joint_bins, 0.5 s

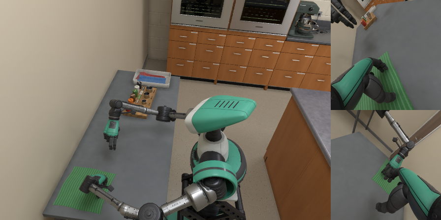R joints 73 25 -38 77 85 -96 -51, 563 -92 163, 4 1 -100, -1 100 1, 70, tips 15 4 124, 24 89 126, 6 89 125, -10 40 66, -22 39 60. L joints 79 32 -72 62 107 -73 -72, 591 122 19, 4 0 -100, 6 100 0, 69, tips 15 -5 124, 24 -89 125, 6 -89 125, -10 -40 66, -21 -39 59. Torso joints 229. Base. Camera 265 858 1190, 2 -78 -62, -99 -8 7

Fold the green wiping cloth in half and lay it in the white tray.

128 128 128 128 128 128 128 186 128 128 128 128 128 128 128 128 128 128 128 128 128 128 128 126 127 128 127 127 129 127 184 128 128 128 128 128 128 128 128 128 128 128 128 128 128 128 128 128 128 128
